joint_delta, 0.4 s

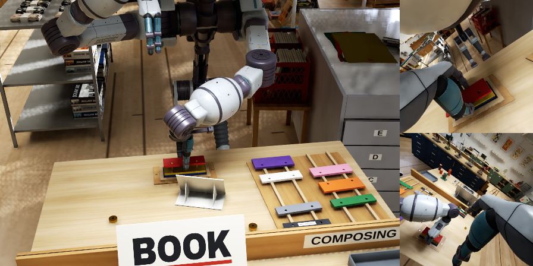R joints 118 57 -52 114 -101 107 -129, 621 -269 497, 0 0 -100, 100 0 0, 119, tips 21 -14 152, 30 130 154, 6 130 155. L joints 104 -6 -90 49 114 -108 -124, 690 -187 68, -1 -1 -100, 100 -5 -1, 43, tips 22 -26 153, 30 -89 154, 6 -90 154. Torso joints 487. Base. Camera 2137 -360 1022, -85 14 -50, 17 99 -2

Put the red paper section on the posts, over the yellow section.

L493498499495493503495485t501486497i500510498m500504499 B500500500
